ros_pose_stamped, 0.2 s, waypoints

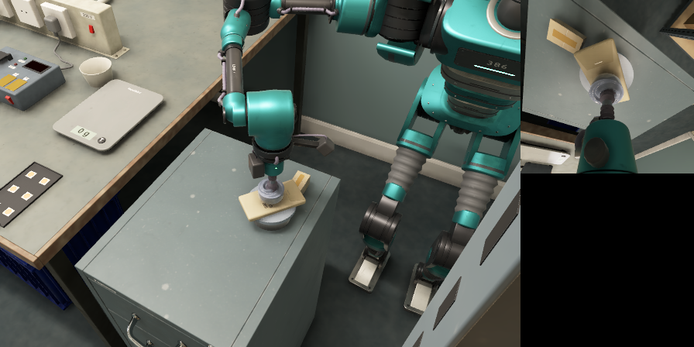R 429 -288 86, 0 0 -100, 71 71 0, 0. Camera 893 -50 700, -58 -33 -74, -48 88 -1
pose: {position: {x: 0.4295, y: -0.2881, z: 0.0860}, orientation: {x: 0.382, y: 0.924, z: -0.002, w: 0.000}}
gripper: {position: 0.0000}

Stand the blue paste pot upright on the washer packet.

pose: {position: {x: 0.4294, y: -0.2884, z: 0.0859}, orientation: {x: 0.382, y: 0.924, z: -0.001, w: 0.000}}
